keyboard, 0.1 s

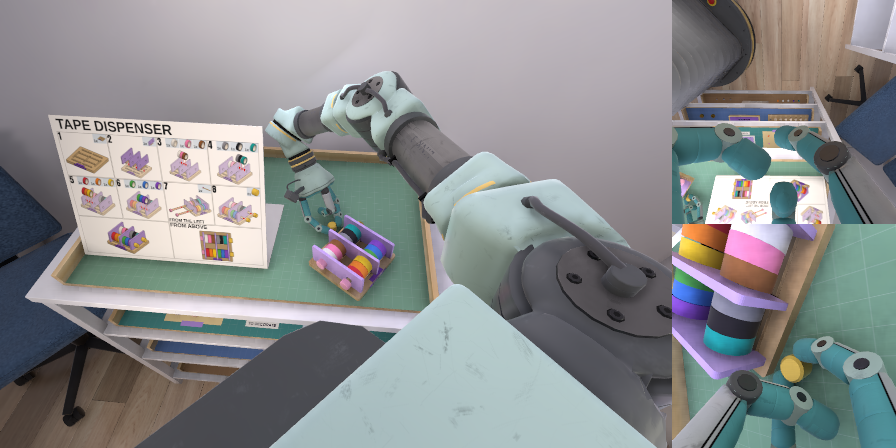R -5 591 472, 42 76 -50, -49 65 59, 27, tips 0 29 103, 16 8 147, -16 9 148. L -447 254 -42, 0 100 0, -90 0 -43, 9, tips 0 0 147, 16 -10 108, -16 -10 108. Base. Head -39 51. Camera 627, 0 78 63, 100 0 0

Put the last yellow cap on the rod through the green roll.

R> r1 x15 L> d1 w1
